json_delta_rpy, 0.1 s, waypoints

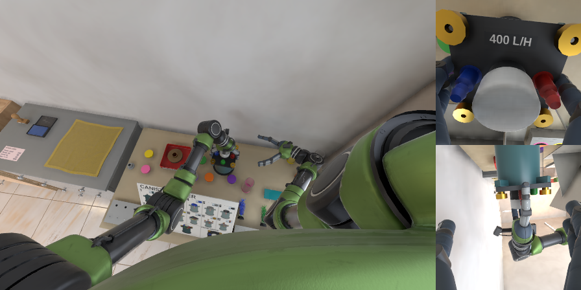R 412 -318 182, 33 92 -22, -94 34 0, 126, tips 0 -75 145, 12 74 147, -12 74 147. L 443 -143 147, 0 0 -100, -44 -90 0, 113, tips 0 64 146, 12 -66 147, -12 -66 147. Base. Head -14 63. Camera 95 -19 984, 44 -11 -89, -25 -97 0

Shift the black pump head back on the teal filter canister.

{"right": {"position": {"x": 0.0, "y": 0.8, "z": 1.0}, "rotation": {"roll": 0.1, "pitch": 0.4, "yaw": 0.2}, "thumb": {"thumb_x": 0.0, "thumb_y": 1.0, "thumb_z": 0.5}, "index": {"index_x": 0.0, "index_y": -0.4, "index_z": 0.1}, "middle": {"middle_x": 0.0, "middle_y": -0.2, "middle_z": 0.2}}, "left": {"position": {"x": 9.7, "y": -2.5, "z": 40.0}, "rotation": {"roll": -0.5, "pitch": 0.0, "yaw": 0.0}, "grip": 0.78, "thumb": {"thumb_x": 0.0, "thumb_y": -43.5, "thumb_z": -1.0}, "index": {"index_x": 0.0, "index_y": 36.8, "index_z": 2.0}, "middle": {"middle_x": 0.0, "middle_y": 36.8, "middle_z": 1.9}}, "base": {"forward": -0.2, "left": 0.0, "turn_left": 0.0}, "head": {"pan": 0.1, "tilt": 0.0}}
